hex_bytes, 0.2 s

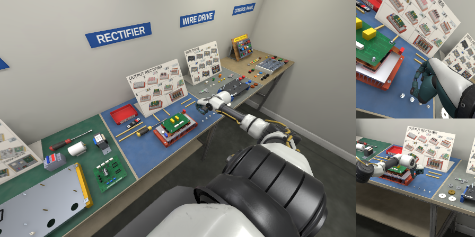R 148 625 616, -5 100 6, -58 -8 81, 1, tips 17 34 106, 19 57 108, 7 44 67, -10 42 59, -21 41 54. Base. Head -39 48. Camera 698, 0 75 67, 100 0 0

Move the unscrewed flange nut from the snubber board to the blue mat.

6007878917FC7B4B6FFFF800800800800800800800800800800800800800800800800800800800800
